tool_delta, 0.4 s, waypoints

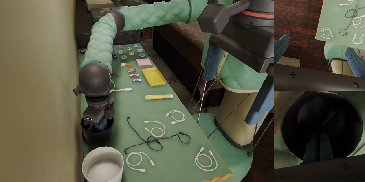R -109 482 430, 0 100 0, 33 0 95, 5. L 160 191 258, 0 100 0, -26 0 97, 110. Camera 514, 1 59 81, 100 -1 0

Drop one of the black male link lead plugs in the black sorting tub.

R501500500500500500511 L500500500500500500500
